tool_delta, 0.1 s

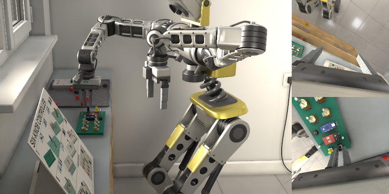R -243 651 1769, 0 100 0, -100 0 9, 15. L 40 487 1374, 0 100 0, 34 0 -94, 110. Base. Camera 710, 0 33 94, 100 -1 0

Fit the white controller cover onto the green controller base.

R474511471500500500500 L500500500 B500500500
